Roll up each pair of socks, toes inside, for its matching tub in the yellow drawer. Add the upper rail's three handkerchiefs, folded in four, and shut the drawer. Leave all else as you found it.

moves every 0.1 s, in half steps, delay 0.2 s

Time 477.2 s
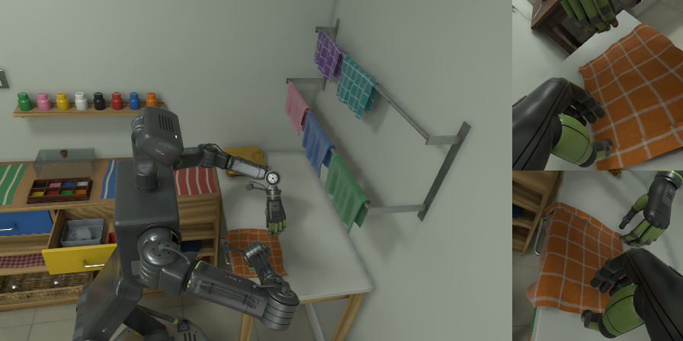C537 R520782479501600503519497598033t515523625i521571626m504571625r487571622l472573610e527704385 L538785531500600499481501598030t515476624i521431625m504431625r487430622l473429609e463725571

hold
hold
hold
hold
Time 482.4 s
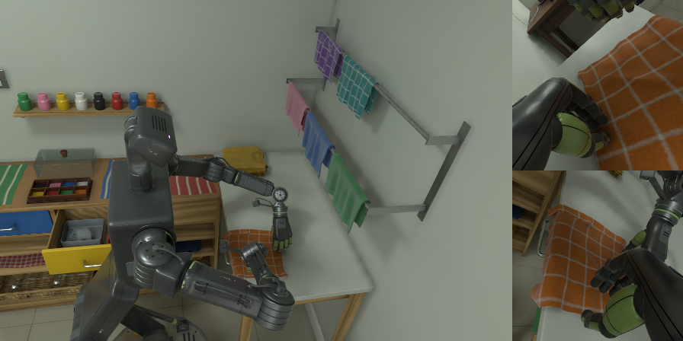C537 R519782479501600503519497598033t515523625i521571626m504571625r487571622l472573610e527703385 L546795516500600496485504599006t515465625i521443626m504444626r487445622l473441609e475732556

Lt500492499i500505499m500506500l500505500
L496500499i500504499l500505500
Li500501500m500501500l500504500
Lt501488496i499506498m501502498
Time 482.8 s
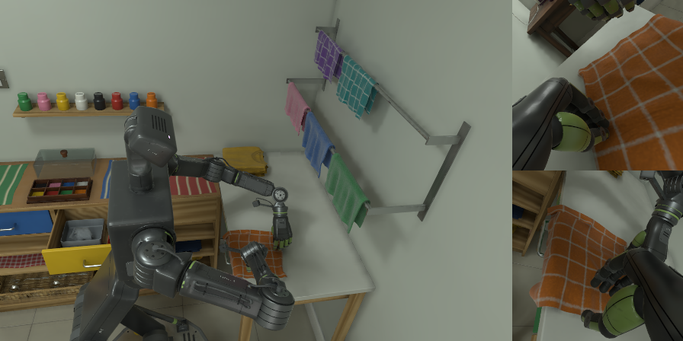C537 R519782479501600503519497598033t515523625i521571626m504571625r487571622l472573610e527703385 L547795516500600496485504599000t515460625i521449626m504451625r487452622l473447609e475732556

Lt502480492i499511496m501505497
R494498507500494500500 L499498498t503476489i498514494m501506496
R492498516500490500500 L501494498
R487498528500484500500 L504490499t503479491
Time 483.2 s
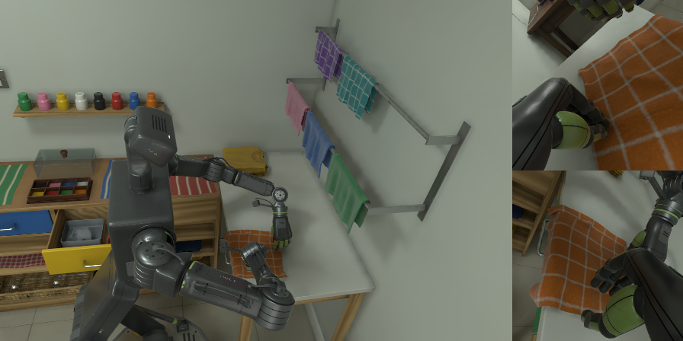C537 R519782479501600503519497598033t515523625i521571626m504571625r487571622l472573610e527703385 L546796516500600496485504599000t515456625i522449626m504452625r487452622l473451609e475732556

R483498535502480501500 L506488500
R482498539502480501500 L508490500m500506497
R482498539500482500500 L510492501
R482500539500484500500 L511494499t502498499i502504499m500499500r500497500l500498500
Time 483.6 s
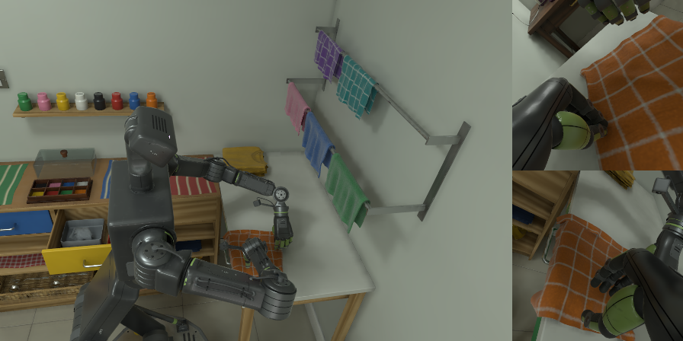C537 R517782485500600503508496600033t515523625i521571626m504571625r487571622l472573610e529701392 L547795516500600496485504599000t514455624i519448626m504452625r487452622l473451609e476731556

R482502539500484500500 L513494497t502500500i502503499m501498500l500496500
R482504537500486500500e501478558 L515496498t501501499i502502499m500498500
R482504537500486500500e499486551 L515496498m500499500
R483506535501488498500e497502545 L517496498t500497499i500503499
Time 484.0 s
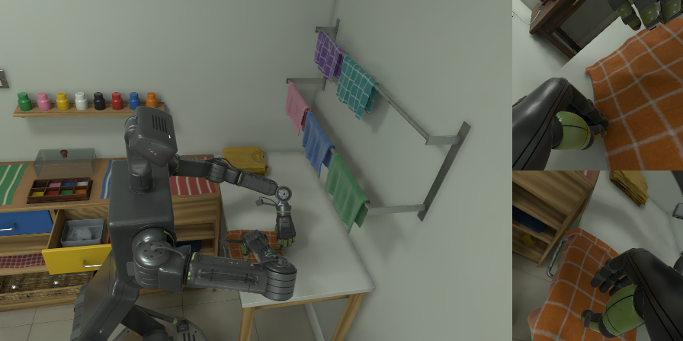C537 R513782494500600503495497600033t515523625i521571626m504571625r487571622l472573610e530698403 L550794516500600496485504599000t514457625i521448626m504451625r487450622l473449609e478730554

R482508537502488499500e496514540 L521496499t500495499m500501500
R481510532500490500500e494526530 L519498499e524494471
R485508527500492500500e494530521 L517496498t501497499e525486469
R488504522e495528511 L515494498
